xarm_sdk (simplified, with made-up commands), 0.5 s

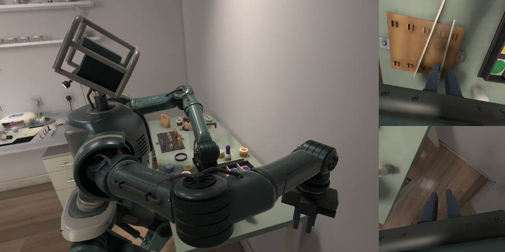R 497 -403 118, 0 0 -100, 71 -70 0, 18. L 324 -174 41, 0 0 -100, 100 -6 0, 14. Base. Camera 145 -714 596, 21 89 -41, 96 -26 -7
right.set_servo_cartesian([496.6, -403.0, 118.4, -179.8, -0.1, 45.3])
right.set_gripper_position(138)
left.set_servo_cartesian([323.5, -174.4, 40.6, -179.8, -0.3, 86.8])
left.set_gripper_position(107)
base.move(0.0, 0.0, 0.0)

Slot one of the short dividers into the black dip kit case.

right.set_servo_cartesian([496.2, -403.0, 118.7, -179.8, -0.1, 45.3])
left.set_servo_cartesian([323.5, -174.4, 26.0, -179.9, -0.2, 86.8])
left.set_gripper_position(0)
base.move(0.1, 0.0, 0.0)
